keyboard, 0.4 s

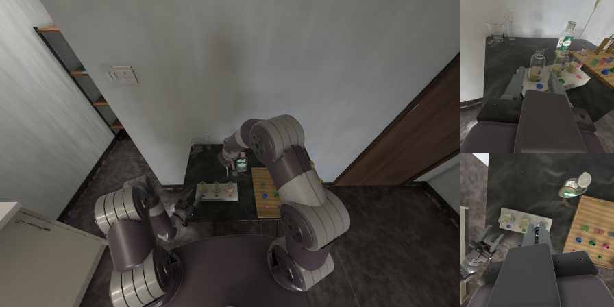R -17 624 481, -13 94 32, 92 -1 40, 11. L -189 789 388, 41 18 89, 91 1 -42, 50. Base. Head -6 49. Camera 892, 0 75 66, 100 0 0

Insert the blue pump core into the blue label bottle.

R> a95 f3 s22 q11 x11
